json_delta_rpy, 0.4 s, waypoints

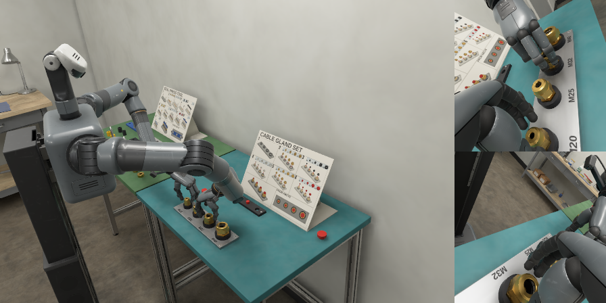R 444 -75 59, 1 1 -100, -54 84 0, 48, tips 17 15 123, 26 79 125, 6 79 124, -13 40 66. L 412 91 59, -1 0 -100, -71 70 0, 35, tips 17 -21 123, 26 -72 125, 6 -72 125, -13 -40 66. Base. Camera 68 -1247 959, 34 82 -45, 90 -42 -9

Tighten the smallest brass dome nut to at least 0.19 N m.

{"right": {"position": {"x": 0.4, "y": 1.0, "z": -6.7}, "rotation": {"roll": -0.3, "pitch": 0.0, "yaw": 28.7}, "thumb": {"thumb_x": 0.1, "thumb_y": 0.1, "thumb_z": 0.0}, "index": {"index_x": 0.3, "index_y": -0.5, "index_z": 0.0}, "middle": {"middle_x": 0.0, "middle_y": 0.1, "middle_z": 0.0}, "ring": {"ring_x": -0.2, "ring_y": 0.0, "ring_z": 0.4}}, "left": {"position": {"x": -0.6, "y": 1.5, "z": -0.1}, "rotation": {"roll": 0.3, "pitch": -0.3, "yaw": 50.7}, "thumb": {"thumb_x": -0.4, "thumb_y": 0.1, "thumb_z": 0.0}, "index": {"index_x": 0.4, "index_y": 0.5, "index_z": 0.0}, "middle": {"middle_x": 0.0, "middle_y": 0.7, "middle_z": 0.0}, "ring": {"ring_x": -0.2, "ring_y": 0.0, "ring_z": 0.4}}}
